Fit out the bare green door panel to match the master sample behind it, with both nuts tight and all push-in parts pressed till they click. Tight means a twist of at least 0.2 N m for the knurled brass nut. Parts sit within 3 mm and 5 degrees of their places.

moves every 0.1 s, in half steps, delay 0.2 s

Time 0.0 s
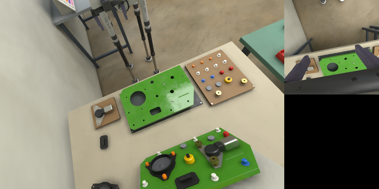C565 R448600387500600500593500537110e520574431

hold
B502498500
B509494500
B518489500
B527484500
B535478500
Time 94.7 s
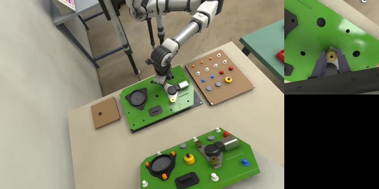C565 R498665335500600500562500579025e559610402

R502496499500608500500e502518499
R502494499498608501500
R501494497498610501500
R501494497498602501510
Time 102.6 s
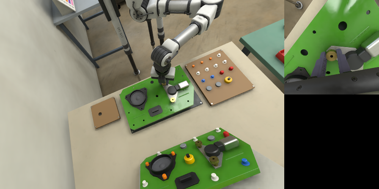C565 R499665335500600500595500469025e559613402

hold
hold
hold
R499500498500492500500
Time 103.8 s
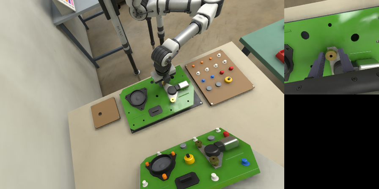C565 R499665335500600500586500551034e559612402

R500500500500392500500
R500502500500392500500
R500500500500392500500
R500498500502392499500
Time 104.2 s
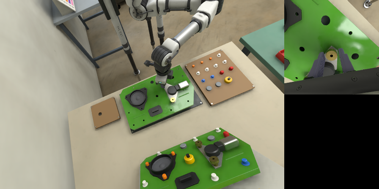C565 R499665335500600500512500599034e559608403

R500500500501390502500
R500500500500390500500
R500500500500392500500e499492503
R498500501500392500500
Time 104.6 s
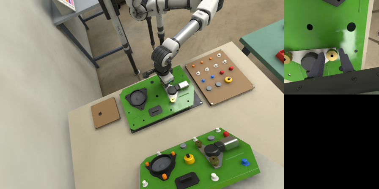C565 R499665335500600500435500576034e559604403

R500500500500392500500
R500500500500392500500
R500500500500390500500
R500500500502390499500
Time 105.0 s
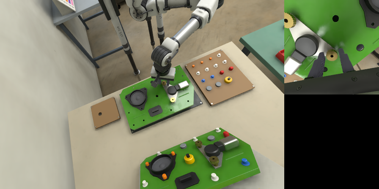C565 R499665335500600500400500506034e558601403

R500500500503392501500
R500500500500392500500
R500500500500392500500
R500500500500392500500e495482503
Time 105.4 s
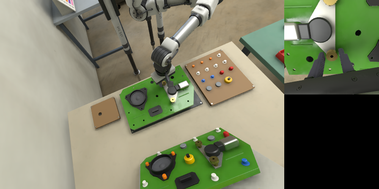C565 R499665335500600500421500438034e557597403

R500500500500392500500
R500500500502392499500
R500500500502390499500
R500500500500398500466
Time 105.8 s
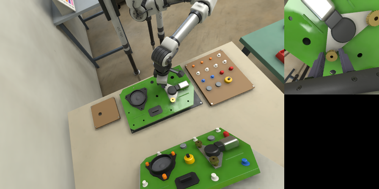C565 R499665335500600500501500400034e555591404

R500500500500432500500e497486502
R500500500500470500500
R500500500500490500500
R500500500500498500500
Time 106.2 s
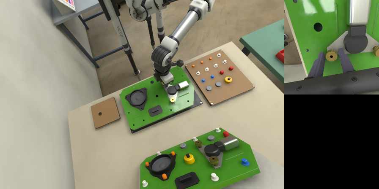C565 R499665335500600500550500414026e554587404

hold
hold
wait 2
R500500500500546500500
R500500500500592500500
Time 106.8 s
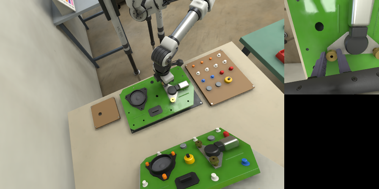C565 R499665335500600500551500414025e554587404

R500500500498608501500
R500500500498608501500
R500500500498610501500
R500500500498610501500
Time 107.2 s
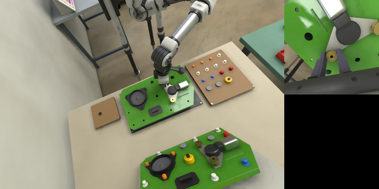C565 R499665335500600500480500402025e556592403

R500500500498610501500e507528500
R500500500498610501500
R500500500498610501500
R500500500498610501500
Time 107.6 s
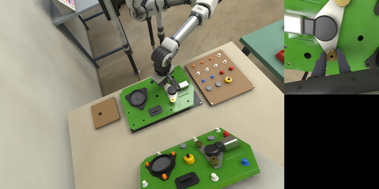C565 R499665335500600500414500448025e557597403

R500500500498610501500
R500500500498610501500
R501500502498608501500
R503500501500608500500
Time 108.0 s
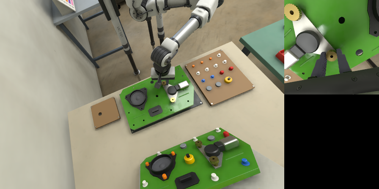C565 R499665335500600500402500518025e558601403

R503500501500610500500e504526500
R503500501500610500500
R502500499500610500500
R502500499500610500500
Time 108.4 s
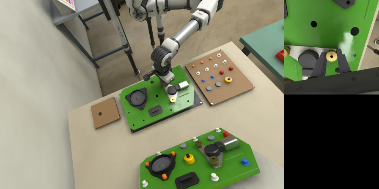C565 R498665335500600500446500584025e559605403

R502500499500610500500
R502500499500610500500
R502498499500608500500
R503498498500608500500
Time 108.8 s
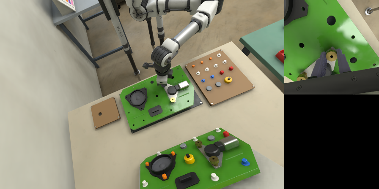C565 R498665335500600500536500593025e559609402

R503498498498610501500
R503498498498610501500
R502498499497610499500
R501498497497610499500
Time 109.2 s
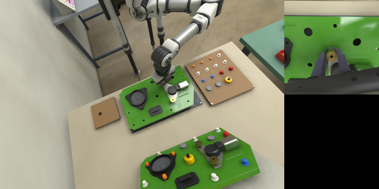C565 R498665335500600501588500547025e559611402

R501498497498610501500e499514498
R501498497498602501510
R501498497498564501509
hold
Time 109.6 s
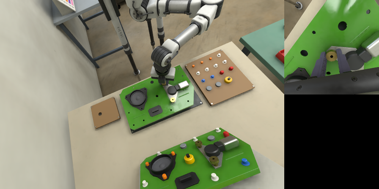C565 R499666335500600500591500459025e559614402

hold
R502500499500500500500
hold
R500500500500492500500
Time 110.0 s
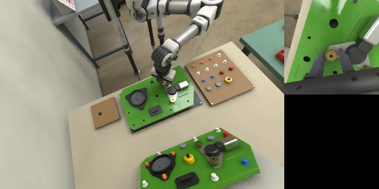C565 R499665335500600500587500451034e559614402

R498500501500454500500
R498500501500414500500
R500500500500394500500e500494500
R500500500500392500500
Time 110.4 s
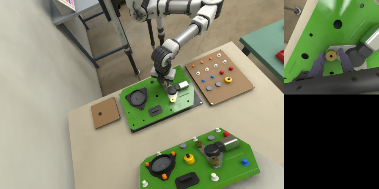C565 R499665335500600500596500472034e559614402

R500500500500392500500
R500500500500390500500
R500500500501390502500
R500500500501392502500
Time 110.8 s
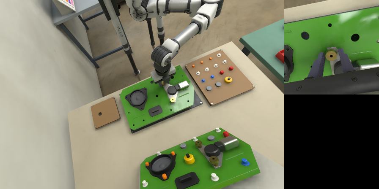C565 R499665335500600500581500559034e559611402

R500500500500392500500e501494502
R500500500500392500500
R500500500500392500500
R500500500502390499500
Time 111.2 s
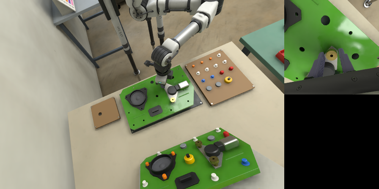C565 R499665335500600500522500597034e559609402

R500500500501390502500
R500500500500392500500
R500500500500392500500
R500500500500392500500
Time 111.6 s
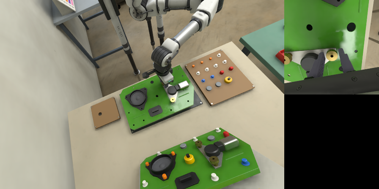C565 R499665335500600500436500577034e559605403

R500500500500392500500
R500500500500392500500
R500500500500392500500
R500500500500390500500
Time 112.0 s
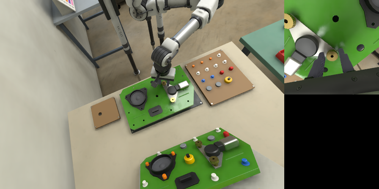C565 R499665335500600500400500506034e558601403

R500500500500390500500e497486502
R500500500501392502500
R500500500501392502500
R500498500502392499500
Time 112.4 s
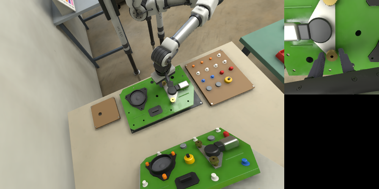C565 R499666335500600500427500431034e557597403

R498500501502392499500
R500500500500392500500
R500500500500390500500e494478502
R501500502502398499466
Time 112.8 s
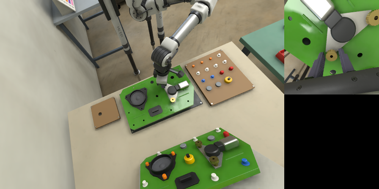C565 R499665335500600500500500400034e556591404

R500500500500432500500
R500500500500470500500
hold
R500500500500498500500
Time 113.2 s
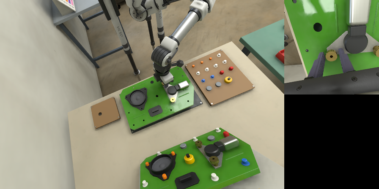C565 R499665335500600500550500413027e555588404

hold
hold
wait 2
R500500500500542500500
R500500500500584500500
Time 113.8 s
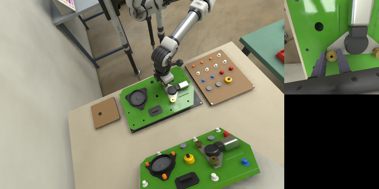C565 R499665335500600500551500414025e555588404

R500500500500600500500
R500500500500602500500
R500500500498602501500e507528500
R500500500498602501500
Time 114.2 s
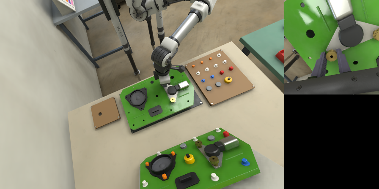C565 R499665335500600500504500400025e556591403

R500500500498600501500
R500500500498600501500
R500500500498602501500
R500500500498602501500
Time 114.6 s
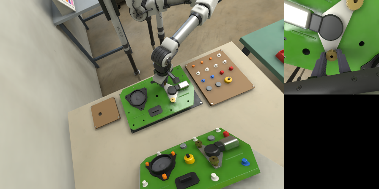C565 R499665335500600500427500432025e557597403

R500500500498602501500e506526501
R500500500500602500500
R500500500500600500500
R501500502500600500500
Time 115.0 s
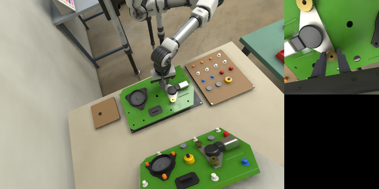C565 R499666335500600500400500492025e558601403

R503500501500602500500
R503500501501602502500
R502500499500600500500
R502498499500600500500
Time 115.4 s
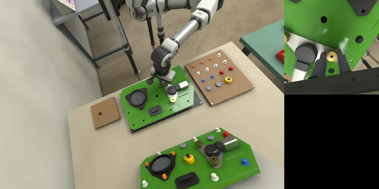C565 R498666335500600500429500570025e559605402

R502498499500602500500
R502498499498598501500
R502498499500582500500
R502498499500568500500
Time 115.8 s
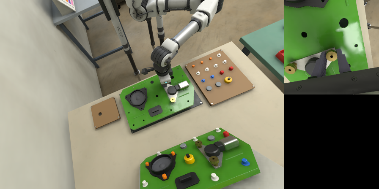C565 R498666335500600500496500600025e559608402

R502498499500560500500
R502498499500558500500
R502498499500558500500
R502498499498556501500
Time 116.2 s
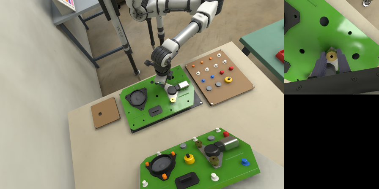C565 R498666335500600500545500589025e559610402

R500498500498542501500
R500498500500528500500
R500498500500522500500
R500500500500492500500
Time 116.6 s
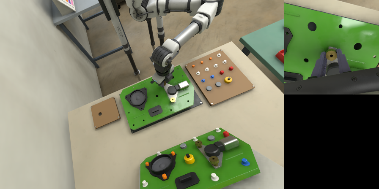C565 R499666335500600500573500568025e559611402

hold
hold
hold
hold
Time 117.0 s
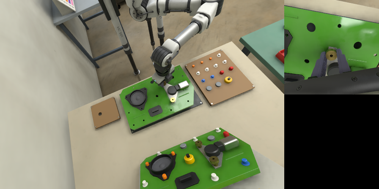C565 R499666335500600500573500569024e559610402

R500500500500508500500
R500500500500518500500
R500500500500526500500
R500500500500524500500
R500500500500516500500
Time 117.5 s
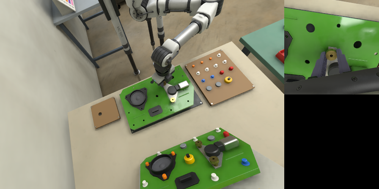C565 R499666335500600500578500563024e559611402

hold
hold
R498500501500502500511
hold
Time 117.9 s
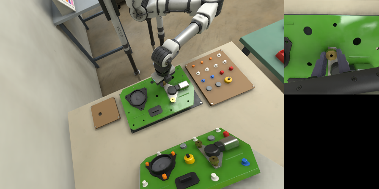C565 R499666335500600500583500556024e559611402

hold
hold
hold
hold
R502496499
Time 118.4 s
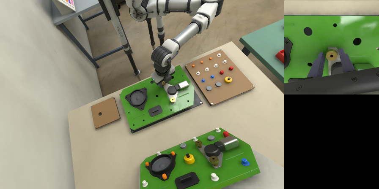C565 R499666335500600500583500555035e559611402

R503482501
R504466502
R518454512500492500500
R538450526500482500491
R560468542500478500500
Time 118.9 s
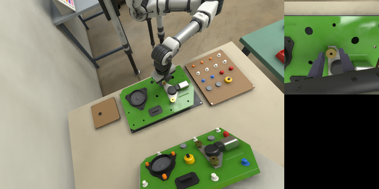C565 R499662335500600500583500555035e559609403

R575492554500476500500
R582510557500476500500
R582518557500478500500
R581524555500478500500
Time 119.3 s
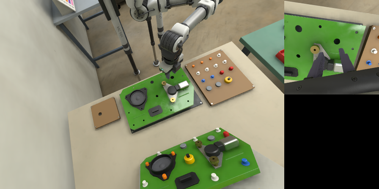C565 R513655345499600500572501569028e564607423

R578530555502478499500
R576534551502478499500
R571536547500478500500
R558536541500478500500
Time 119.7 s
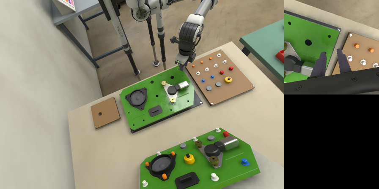C565 R529660356499600500561501579026e565610438

R544534531502478499500
R528528518502480499500
R513520509500486500500
R505510504499492498500
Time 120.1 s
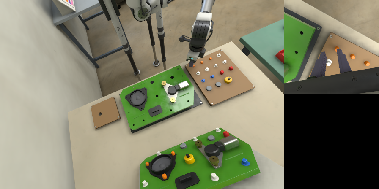C565 R543669365499600500546500589026e563615453

hold
hold
hold
R501514502
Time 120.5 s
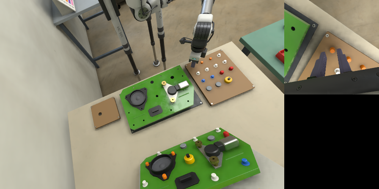C565 R544671366500600500541500591026e563616454

R503526501
R503526501e499522503
R500518500500500500474
R500512500
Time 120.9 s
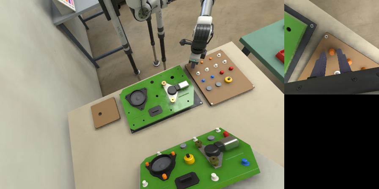C565 R544674366500600500541500591026e563617454

hold
hold
hold
hold
